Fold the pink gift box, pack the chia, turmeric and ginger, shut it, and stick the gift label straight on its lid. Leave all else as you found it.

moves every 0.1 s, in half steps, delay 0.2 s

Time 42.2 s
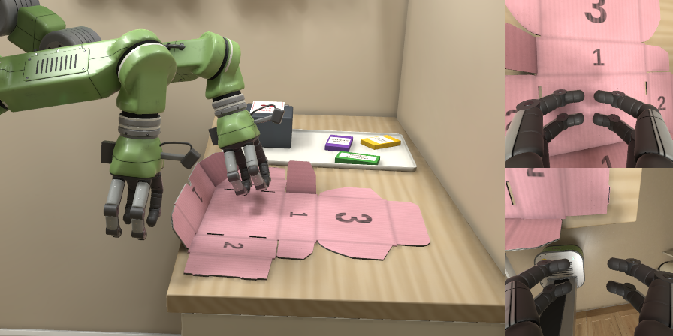C520 R459614483494599490492490401048t518468631i518532630m482533631r482468631e386557494 L504619537531592476484481403012t518514631i518486630m482486630r482514630e414566581

R522554482 L499518501
R540514477 L497522500
R556484481 L497522500m500498503
R563474491 Lm500497504
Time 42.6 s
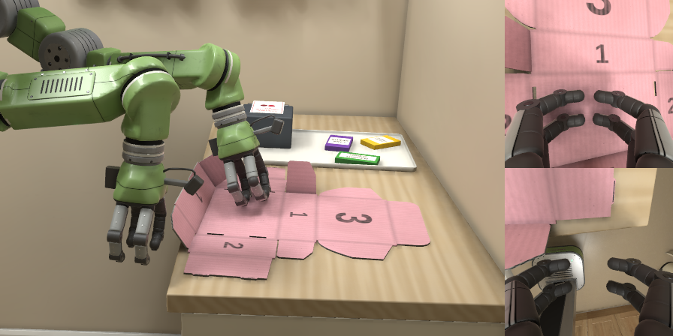C520 R461624481493599490491490401048t518468631i518532630m482532631r482468631e389562494 L505623537532592476483481403012t518514631i518486630m482488628r482514630e414566581

R564470505 Lm500496505
R562470519
R555478535t500499500 L496520499m500495506
R550484546 Lm500495507
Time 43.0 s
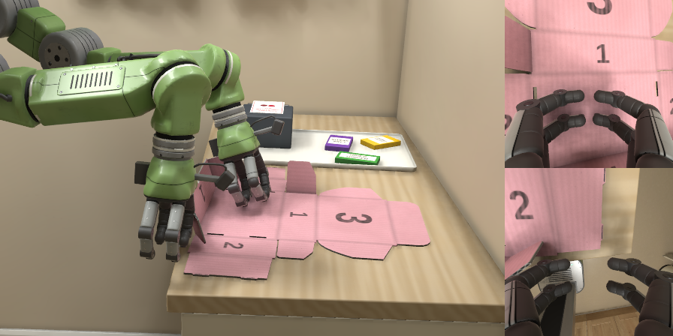C520 R473619479494599490491490401048t518468631i518532630m482533631r482468631e401559493 L505624537532592477484482403012t518514631i518486630m482488627r482514630e414566581

R540494556 Lm500494507
R529502563 Lm500494508
R516510562 Lm500493508
R512514552
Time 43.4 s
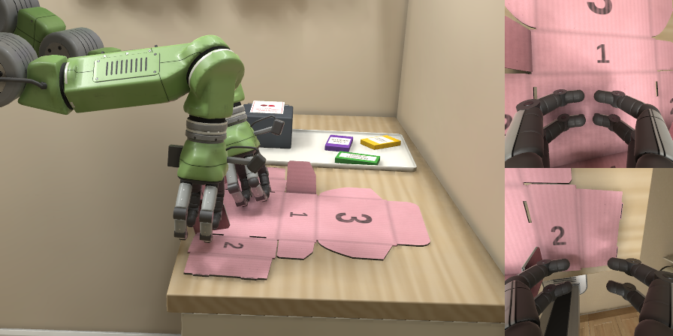C520 R484616488494599490491489401049t518468631i518532630m482532631r482468631e411556495 L505624537531592478484482403012t518514631i518486630m482488628r482514630e414566581

R536502514 Lm500492508
R568484476 Lm500491509
R583480460505504494500t500501500 Lm500491509
R582486467511508488500 Lm500490509
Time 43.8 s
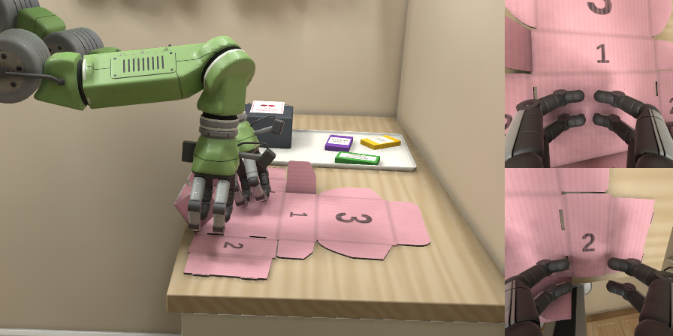C520 R488617497494599490491489401049t518467631i518532630m482532631r482468631e416555498 L505623537531592477484482403012t518514631i518486630m482488628r482514630e414566581

R571496476516514482500 Lm500490510
R566500485522516477500 Lm500489510
R563504488524518474500 Lm500488510
R565504489524518474500 Lm500488510
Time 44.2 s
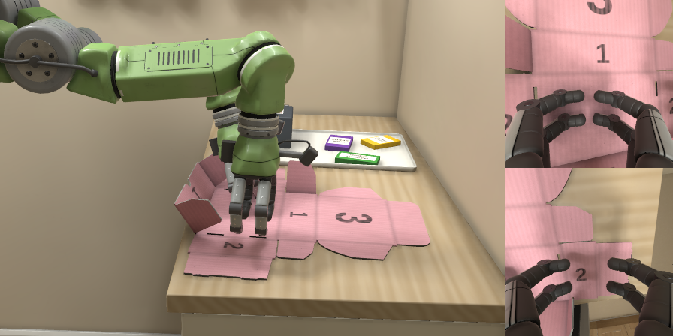C520 R505615491499600497485497401048t518468631i518532630m482532631r482468631e429550494 L505623537531592477484482403012t518514631i518486630m482489629r482514630e414566581

R565504489523518475500 Lm500487510
R562504489522518477500
R541504491515512484500 Lm500486510
hold
